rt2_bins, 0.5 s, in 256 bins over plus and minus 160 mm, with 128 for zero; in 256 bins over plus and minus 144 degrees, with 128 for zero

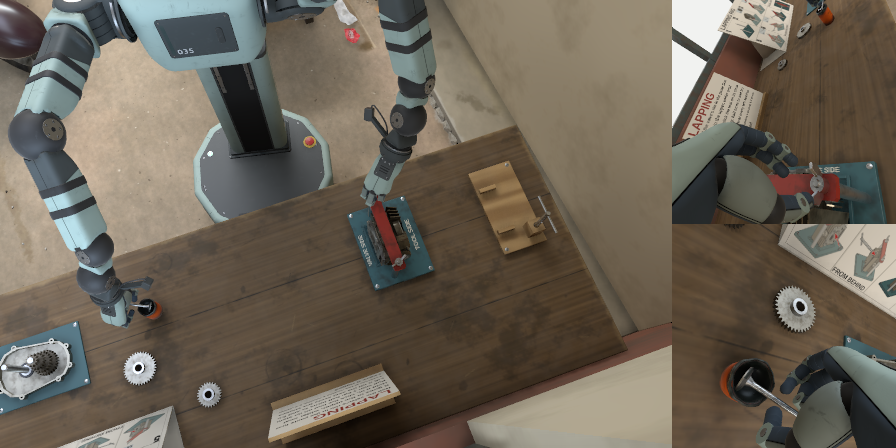R 599 -243 56, -37 14 -92, 85 -35 -40, 8, tips 15 25 91, 15 54 91, 5 36 62, -8 34 55. L 440 326 180, 0 1 -100, -80 60 1, 25, tips 12 -20 104, 20 -59 105, 5 -58 105, -9 -34 55. Base. Camera 879 213 1335, -31 2 -95, 12 99 -2

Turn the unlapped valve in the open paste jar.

0 128 128 128 128 128 129 250 128 131 129 128 125 129 128 128 128 128 128 128 128 128 128 128 128 128 175 128 128 128 128 128 128 128 128 128 128 128 128 128 128 128
